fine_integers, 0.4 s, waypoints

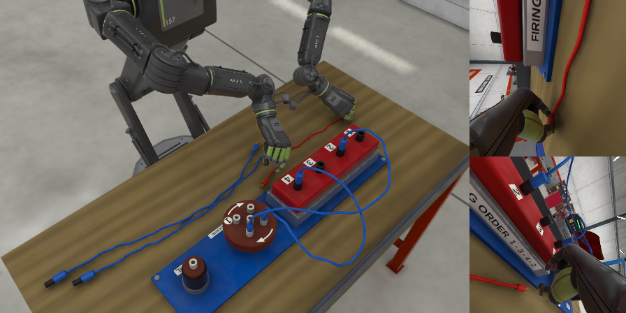R 582 -70 86, 18 -44 -88, 98 -4 22, 16, tips 15 25 124, 15 69 125, 6 43 74, -10 40 66, -21 39 60. L 555 335 14, 11 69 -71, -99 16 0, 4, tips 15 -34 124, 16 -60 125, 7 -45 63, -10 -43 56, -22 -42 51. Base. Camera 1078 -662 1004, -49 44 -76, 67 75 0
58216,-6969,8565,19688,17965,-2369,1595,1481,2523,12420,1530,6902,12549,646,4334,7418,-954,4006,6609,-2109,3858,5994,55505,33460,1363,-15950,18837,6581,361,1479,-3392,12422,1560,-5975,12518,680,-4532,6284,-1012,-4347,5552,-2202,-4189,5057,0,0,0

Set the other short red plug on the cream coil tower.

57717,-7625,5990,16646,19639,-4655,1551,1507,2546,12371,1523,6876,12544,642,4353,7385,-959,4000,6610,-2087,3854,5993,55497,33476,1328,-15953,18838,6578,0,1679,-4288,12123,1660,-5179,12219,676,-4540,6285,-1024,-4371,5516,-2150,-4148,5106,2,1,1
